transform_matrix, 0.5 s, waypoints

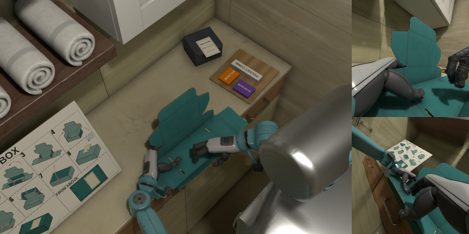R 363 -47 909, 22 32 -92, 77 52 37, 53, tips 15 14 125, 21 80 125, 4 83 125. L 479 0 877, -6 -87 -48, -88 28 -38, 46, tips 25 -17 123, 21 -79 125, 4 -78 126. Base. Camera 30 366 2010, 40 -35 -84, -71 -71 -4
right matrix: -0.598 0.770 0.220 0.363 0.790 0.522 0.321 -0.047 0.133 0.366 -0.921 0.909; gripper: 0.053; thumb: 0.015 0.014 0.125; index: 0.021 0.080 0.125; middle: 0.004 0.083 0.125
left matrix: -0.468 -0.881 -0.063 0.479 -0.402 0.276 -0.873 0.000 0.787 -0.384 -0.483 0.877; gripper: 0.046; thumb: 0.025 -0.017 0.123; index: 0.021 -0.079 0.125; middle: 0.004 -0.078 0.126
base: 0.000 0.000 0.000

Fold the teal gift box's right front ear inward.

right matrix: -0.535 0.815 0.222 0.406 0.835 0.469 0.288 -0.043 0.130 0.340 -0.931 0.920; gripper: 0.059; thumb: 0.016 0.010 0.124; index: 0.021 0.084 0.125
left matrix: -0.496 -0.867 -0.048 0.479 -0.428 0.293 -0.855 0.001 0.756 -0.403 -0.516 0.860; gripper: 0.057; thumb: -0.004 -0.005 0.120; index: 0.022 -0.077 0.126
